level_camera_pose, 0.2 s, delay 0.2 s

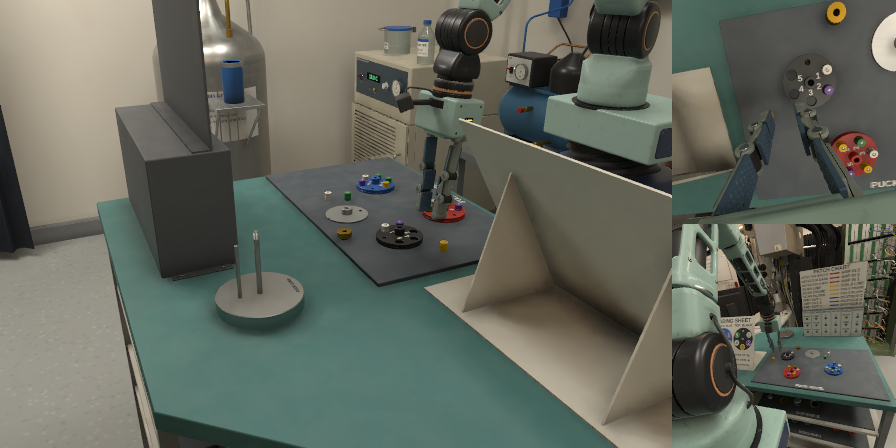R 163 381 940, -12 99 -7, -52 0 86, 29. Base. Camera 470, 0 41 91, 100 0 0
R541595485488599493448500586029 B500500500

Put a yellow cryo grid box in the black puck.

R546601479499600500479500598029
